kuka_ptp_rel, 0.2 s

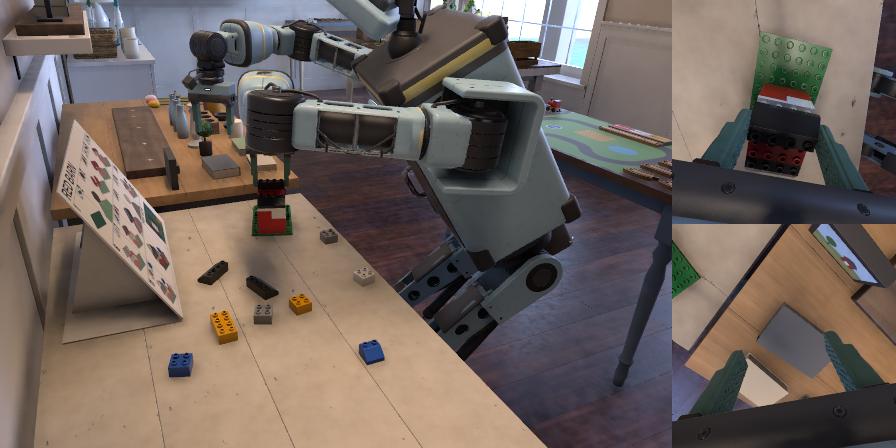R joints 141 49 -103 92 101 -90 -30, 559 -304 179, 1 0 -100, 95 -32 0, 77. L joints 127 -2 -94 93 -87 86 3, 416 -99 107, 1 0 -100, -100 2 -1, 62. Torso joints 320. Base. Camera 427 1065 561, -13 -89 -44, -99 13 3

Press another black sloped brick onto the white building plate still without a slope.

L: PTP_REL {A1 -0.57, A2 0.20, A3 -0.53, A4 0.18, A5 -0.62, A6 -0.49, A7 0.00}
L: GRIP(52.4)
